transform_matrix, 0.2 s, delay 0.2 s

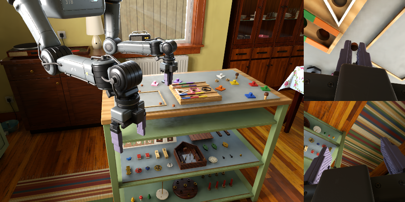R 596 -277 145, 0 0 -100, 0 -100 0, 94. L 358 317 83, 0 0 -100, -30 -96 0, 14. Base. Camera 962 -650 542, -54 71 -45, 80 60 -1
right matrix: 1.000 0.000 0.000 0.596 0.000 -1.000 0.000 -0.277 0.000 0.000 -1.000 0.145; gripper: 0.094
left matrix: 0.955 -0.296 0.000 0.358 -0.296 -0.955 -0.002 0.317 0.000 0.002 -1.000 0.083; gripper: 0.014
base: 0.000 0.000 0.000

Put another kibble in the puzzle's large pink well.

right matrix: 1.000 0.000 0.000 0.596 0.000 -1.000 0.000 -0.277 0.000 0.000 -1.000 0.146
left matrix: 0.838 -0.545 -0.002 0.444 -0.545 -0.838 -0.003 0.366 0.000 0.004 -1.000 0.092; gripper: 0.012
